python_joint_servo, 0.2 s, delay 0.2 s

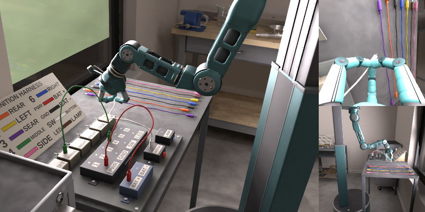R joints 19 11 99 3 -75 124, 475 -206 855, -2 -52 -86, -88 -39 26, 1, tips 0 -10 137, 5 3 137, -9 5 137. Torso joints 711. Base. Camera 434 888 1397, -11 -88 -46, -99 9 6
arm.servo_j([0.329, 0.189, 1.724, 0.044, -1.312, 2.164])
arm.gripper.move(0.001)
arm.move_thumb(0.000, -0.010, 0.137)
arm.move_index(0.005, 0.003, 0.137)
arm.move_middle(-0.009, 0.005, 0.137)
torso.move(0.711)
base.move(0.000, 0.000, 0.000)

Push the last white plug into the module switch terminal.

arm.servo_j([0.330, 0.231, 1.875, 0.150, -1.565, 2.181])
arm.gripper.move(0.000)
arm.move_thumb(0.000, -0.001, 0.130)
arm.move_index(-0.007, -0.004, 0.127)
arm.move_middle(0.003, -0.001, 0.127)
